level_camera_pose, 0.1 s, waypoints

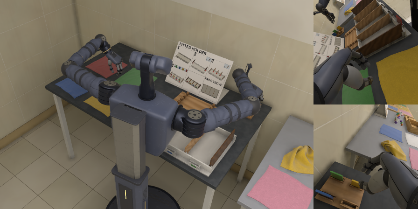R 629 1194 1442, 23 93 30, 80 0 -60, 23, tips 15 28 124, 24 66 126, 6 66 126, -10 40 66, -21 39 60. L -239 1152 1625, 0 100 0, -88 0 48, 26, tips 15 -27 124, 23 -68 125, 6 -67 125, -10 -40 66, -21 -39 59. Base. Camera 1336, 2 66 75, 100 -2 0
R657798611523593530580500440023t500500500i500500500m500500500r500500500l500500500 L440788656500600500412500548026t500500500i500500500m500500500r500500500l500500500 B500500500

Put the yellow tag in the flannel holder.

R658803611523593530580500440024t499499500i500501499 Lt500501500l500500499
